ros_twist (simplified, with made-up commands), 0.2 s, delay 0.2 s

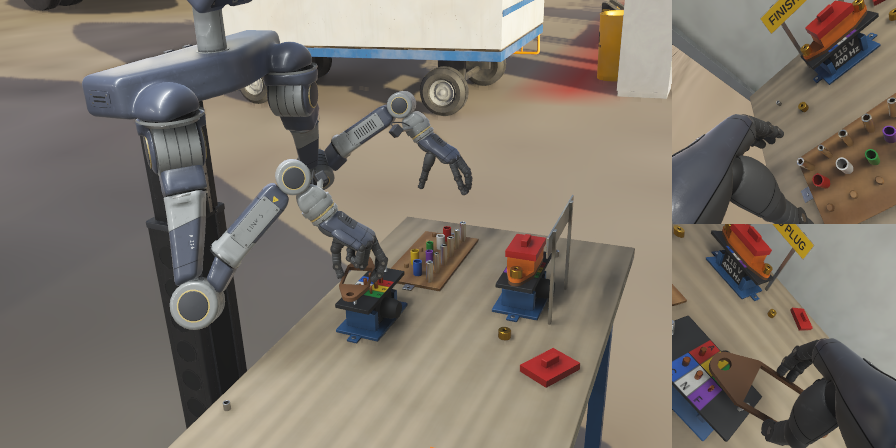R 388 -81 1011, -1 -1 -100, 96 28 -1, 53, tips 15 11 124, 24 79 126, 6 79 125, -10 43 56, -22 42 51. L 373 424 1008, 0 0 -100, -100 0 0, 96, tips 15 12 123, 21 -106 124, 4 -106 125, -13 -107 122, -28 -104 102. Base. Camera 992 -1175 1668, -47 79 -40, 87 48 -7

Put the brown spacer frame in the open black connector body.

right_twist: {linear: {x: -0.034, y: 0.163, z: -0.036}, angular: {x: 0.01, y: -0.02, z: -0.49}}
right_gripper: {position: 0.039}
right_thumb: {thumb_x: 0.000, thumb_y: 0.000, thumb_z: 0.000}
right_index: {index_x: 0.000, index_y: 0.000, index_z: 0.000}
right_middle: {middle_x: 0.000, middle_y: 0.000, middle_z: 0.000}
right_ring: {ring_x: 0.000, ring_y: 0.000, ring_z: 0.000}
right_little: {little_x: 0.000, little_y: 0.000, little_z: 0.000}
left_twist: {linear: {x: 0.001, y: 0.002, z: -0.001}, angular: {x: 0.00, y: 0.00, z: 0.00}}
left_gripper: {position: 0.096}
left_thumb: {thumb_x: 0.000, thumb_y: 0.000, thumb_z: 0.000}
left_index: {index_x: 0.000, index_y: 0.000, index_z: 0.000}
left_middle: {middle_x: 0.000, middle_y: 0.000, middle_z: 0.000}
left_ring: {ring_x: 0.000, ring_y: 0.000, ring_z: 0.000}
left_little: {little_x: 0.000, little_y: 0.000, little_z: 0.000}
cmd_vel: {linear: {x: 0.000, y: 0.000}, angular: {z: 0.00}}
